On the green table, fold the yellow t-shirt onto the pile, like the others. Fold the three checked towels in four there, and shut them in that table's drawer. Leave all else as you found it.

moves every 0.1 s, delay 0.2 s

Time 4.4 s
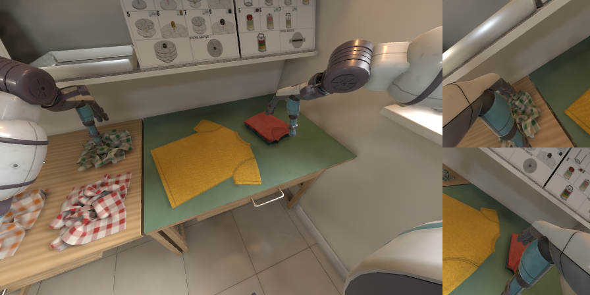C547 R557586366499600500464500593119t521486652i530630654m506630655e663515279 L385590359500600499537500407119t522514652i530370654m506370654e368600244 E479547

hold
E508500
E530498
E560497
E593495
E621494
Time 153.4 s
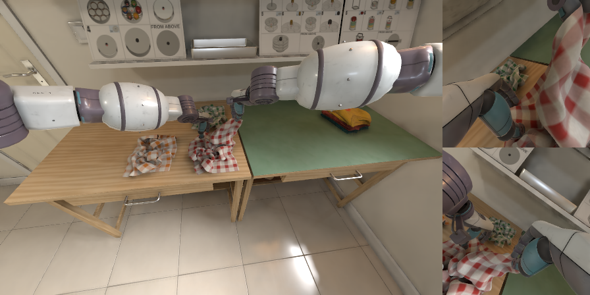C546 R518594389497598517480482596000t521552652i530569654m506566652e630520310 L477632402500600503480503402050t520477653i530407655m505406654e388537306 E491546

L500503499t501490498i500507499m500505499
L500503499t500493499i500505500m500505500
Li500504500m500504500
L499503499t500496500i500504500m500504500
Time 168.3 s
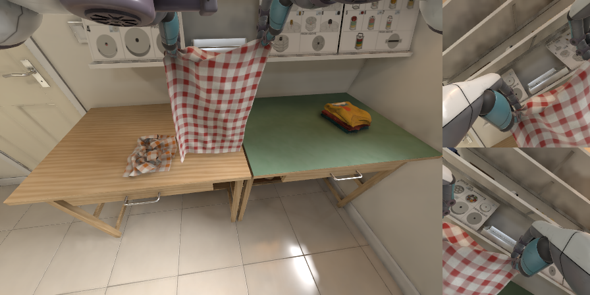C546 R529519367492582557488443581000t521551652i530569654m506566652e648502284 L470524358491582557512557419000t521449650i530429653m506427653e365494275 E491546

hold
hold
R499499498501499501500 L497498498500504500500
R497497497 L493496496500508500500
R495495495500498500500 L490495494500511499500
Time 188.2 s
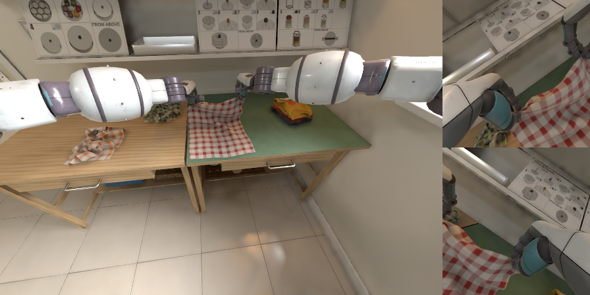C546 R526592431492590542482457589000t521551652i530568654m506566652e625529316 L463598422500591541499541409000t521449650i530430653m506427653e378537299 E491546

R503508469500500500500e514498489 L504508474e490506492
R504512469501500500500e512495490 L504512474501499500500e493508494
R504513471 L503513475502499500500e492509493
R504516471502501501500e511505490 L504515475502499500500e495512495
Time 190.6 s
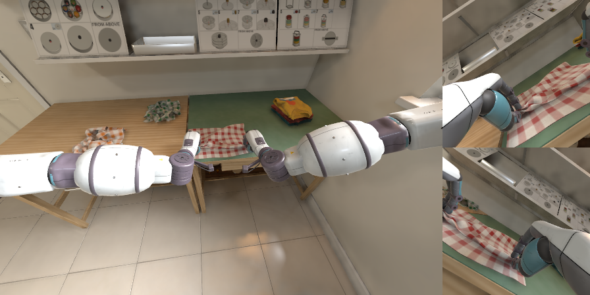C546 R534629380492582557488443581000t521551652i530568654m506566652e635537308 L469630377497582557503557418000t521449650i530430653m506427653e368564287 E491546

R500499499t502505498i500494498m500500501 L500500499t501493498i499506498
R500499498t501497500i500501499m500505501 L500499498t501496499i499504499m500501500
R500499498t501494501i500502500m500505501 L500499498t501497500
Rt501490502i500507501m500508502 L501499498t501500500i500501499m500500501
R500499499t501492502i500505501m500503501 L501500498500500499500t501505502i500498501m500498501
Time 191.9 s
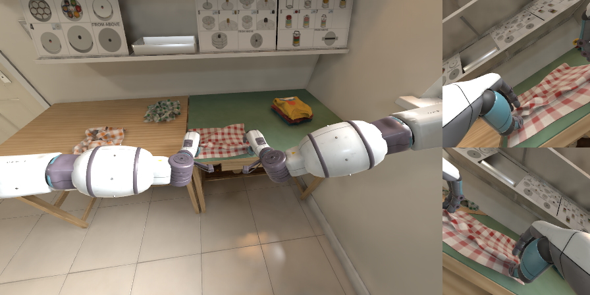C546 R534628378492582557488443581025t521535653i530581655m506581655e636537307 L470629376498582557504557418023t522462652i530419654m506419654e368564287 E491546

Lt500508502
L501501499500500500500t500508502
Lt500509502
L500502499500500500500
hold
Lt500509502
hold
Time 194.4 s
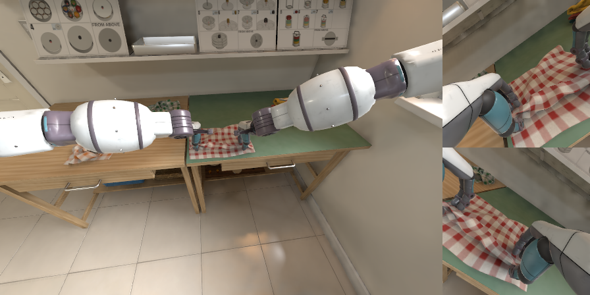C546 R529629382500600501485499599027t521534653i530581655m506582655e620511315 L470630380500600502505502400028t521467653i530418654m506418654e374545296 E491546

R501501492496500499500e502499499 L502500490496500500500
R501499490 L501499487498500500500
R502499489499500500500 L501500484
R503500487499500500500 L502501481499500500500
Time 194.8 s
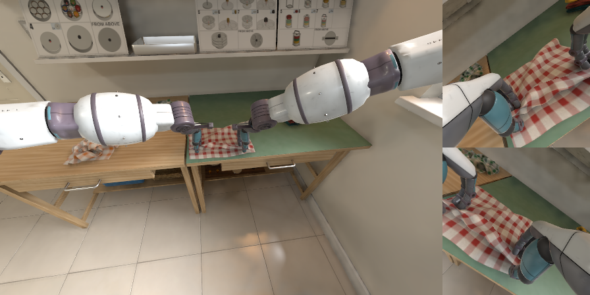C546 R528630379502599489485511598027t521534653i530581655m506582655e618510316 L470631377501599489505489401028t521466653i530418654m506418654e376543297 E491546

R502500486499500500500 L503500480498500500500e495498496
R502500487499500500500 L502500480e495497496
R502500487 L502500481e495498496
R502500487 L502501482e495500496
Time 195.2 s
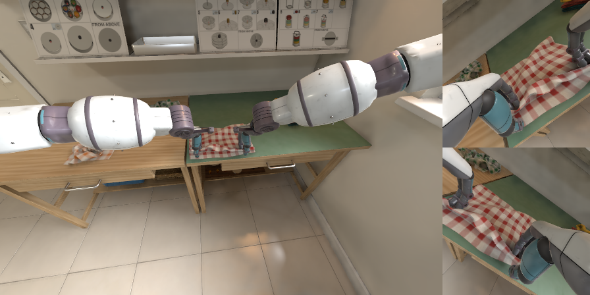C546 R529629373502599487485513598027t521534653i530581655m506582655e621509315 L471631369501599488505488401028t521466653i530418654m506418654e373543295 E491546

R502499488 L502500483e495500496
R502499490 L501500485e497500497
R501499491 L501500488499500500500
R501499492 L501500491
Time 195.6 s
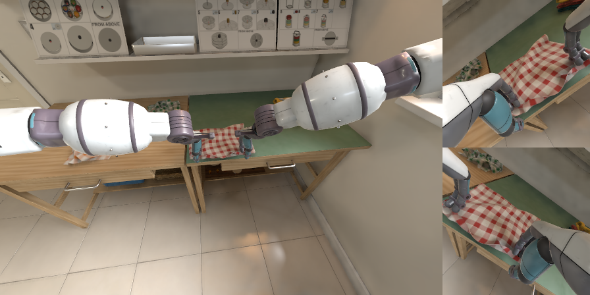C546 R530629368502599487485513598027t521534653i530581655m506582655e624509313 L472631361501599487505487401028t521466653i530418654m506418654e371543293 E491546

R501498493 L500498493500501500500
R501495494501499500500 L500495493501501500500
R501492495502498500500 L500492494502501500500
R501490495502498500500 L500489495502501500500
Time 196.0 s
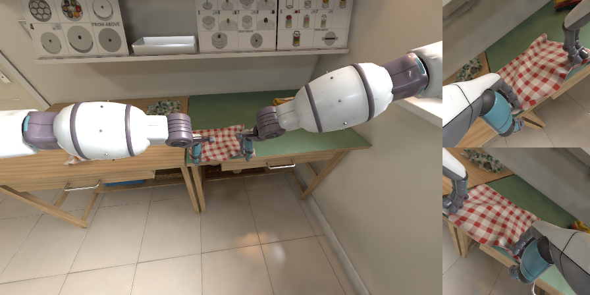C546 R531629364502599487485513598027t521534653i530581655m506582655e625509311 L472630357501599487504487401028t521466653i530418654m506418654e370543292 E491546

R501489495502498500500 L500488495502501500500
R500488496503498501500 L500489496503502500500e497492497
R500489497503498501500 L500489497503502500500
R501492497 L500491498
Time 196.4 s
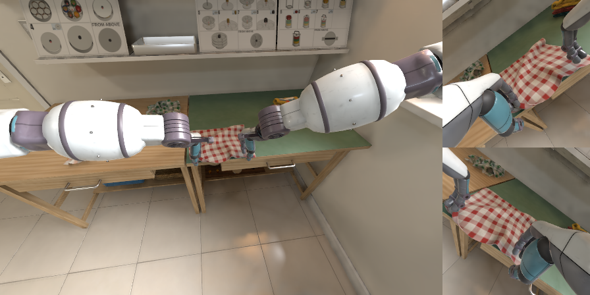C546 R531625362502599490482510598027t521534653i530581655m506582655e628508309 L472626354501600490503490401028t521466653i530418654m506418654e368541290 E491546

R500496499500499500500
hold
R500501501
hold
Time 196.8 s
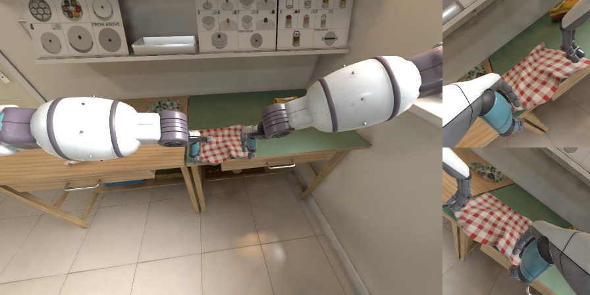C546 R531621361501600493480507598027t521534653i530581655m506582655e630507307 L472622354500600493501493400028t521466653i530418654m506418654e367539290 E491546

hold
R499498510500499500500m500499500 L505498511500502500500t500499500
R498497521500497500500t500501500 L509496523500503500500i500501500m500501500
R498498528499496500500 L511496531499504501500t500496499i500502500
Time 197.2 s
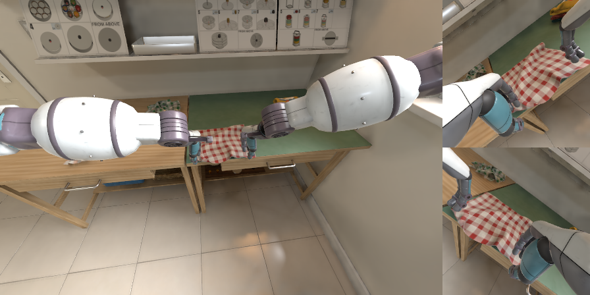C546 R531621361501600493480507598027t521534653i530581655m506582655e630507306 L472623353500600493501493400028t521466653i530418654m506418654e367539289 E491546

R498499531499496500500i500499500m500499500 L511498533499504501500t500499500i500501500e517496515
R497499535499496500500 L512498535499504500500e519495516
R497500536499495499500 L512498537499504500500e520497516
R497501537499495499500e485503512 L511500536499504500500e521500516
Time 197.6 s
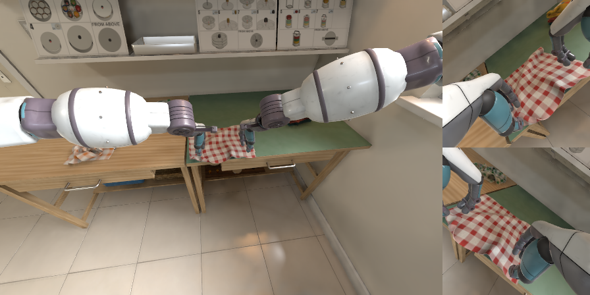C546 R530620372502600492475508596026t521535653i530581655m506581655e626504309 L476621365499600492496492400024t521464653i530420654m506419654e373538295 E491546

R497503537499495500500e492516511 L510503535499504500500e521502515
R498511533499496500500e494524512 L509511530499503500500e520507514
R498516529499496500500e495529512 L508516526499502500500e517510511
R497519524499496500500e492526512 L505519521e516512510
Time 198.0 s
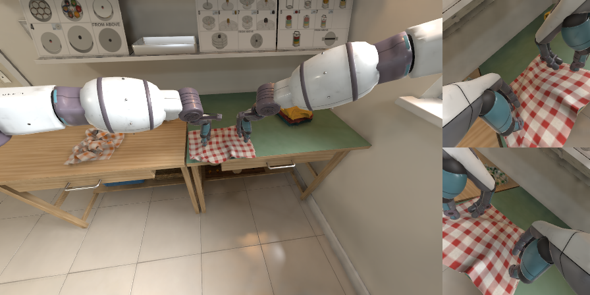C546 R529620388504599490468511594025t521535653i530581655m506581655e619506315 L482622381498599489490489401025t521465653i530419654m506419654e383538303 E491546

R498519520499497500500e489518511 L503518517499501500500e512511507
R498511511 L502511509e507507504
R500503503 L500504503e502502501
hold
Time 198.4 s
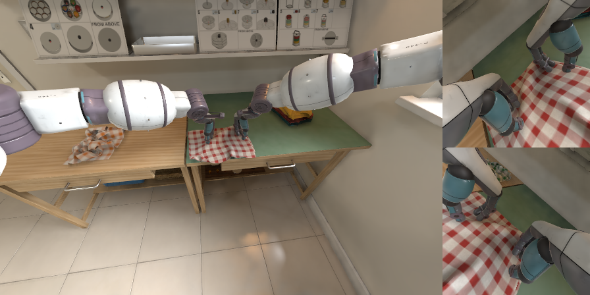C546 R528627398505599487463514592025t521535653i530581655m506581655e615516320 L484628389497599486488486402025t521465653i530419654m506419654e390542307 E491546

hold
R500501500
hold
R500501501 L500501501
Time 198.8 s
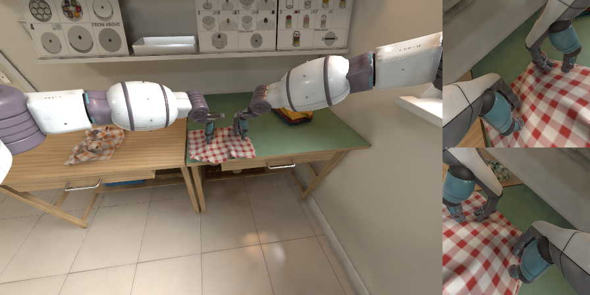C546 R528629400505599488462513592025t521535653i530581655m506581655e614516321 L484630391497599486487486402025t521465653i530419654m506419654e391543308 E491546

R500501501
hold
hold
hold
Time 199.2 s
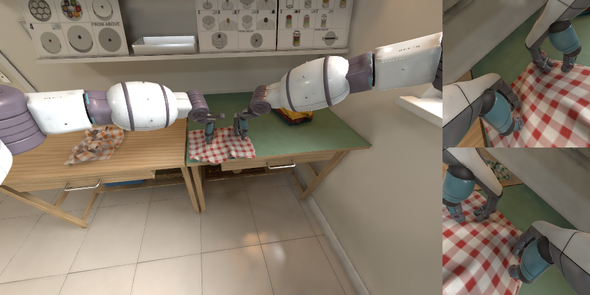C546 R528629400505599488462513592025t521535653i530581655m506581655e614516321 L484630391497599486487486402025t521465653i530419654m506419654e391543307 E491546

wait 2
R500501500 L500501500
hold
R500501500 L500501500
hold
R500501499 L500501500
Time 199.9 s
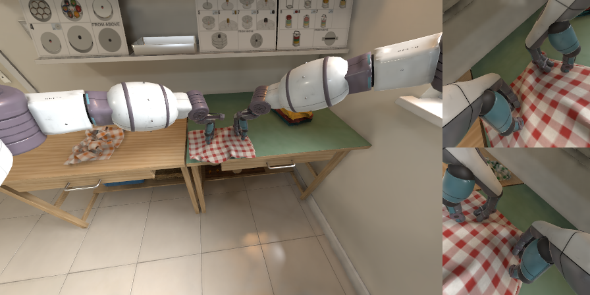C546 R528629400505599488462513592025t521535653i530581655m506581655e614517321 L484631391497599486487486402025t521465653i530419654m506419654e391543307 E491546

hold
R500501501i500500499 L500501501
R500502504 L500501503
R499501506 L499501505
R499501506 L499500506
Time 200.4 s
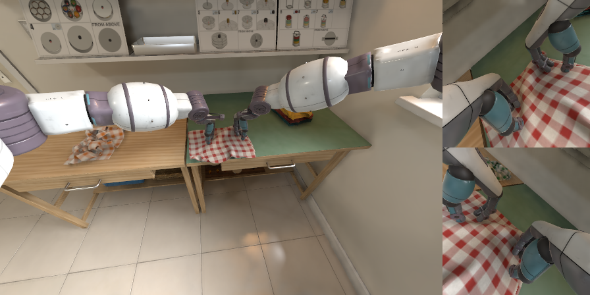C546 R528630401505599488462513592025t521535653i530580654m506580655e614517321 L484631391497599486487486402025t521465653i530419654m506419654e391543308 E491546

R499501506 L499500506
R499501506i500502501m500502500 L499501505
R499501506 L499501505
R499501506m500503501 L499501506
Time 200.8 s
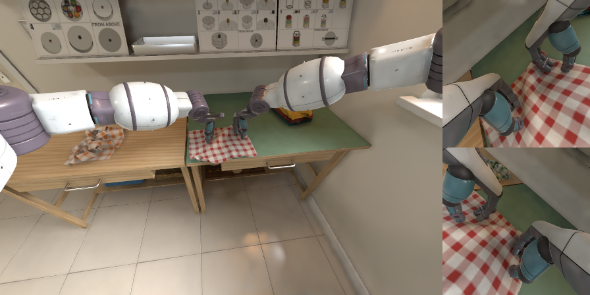C546 R527630403505599488462513592024t521535653i530579654m506579654e613517322 L484631394497599486487486402025t521465653i530419654m506419654e392544308 E491546

R499501506 L499501506
R499501506i500503501 L499501506
R500501507i500504501 L499501506
R500502507 L499501506
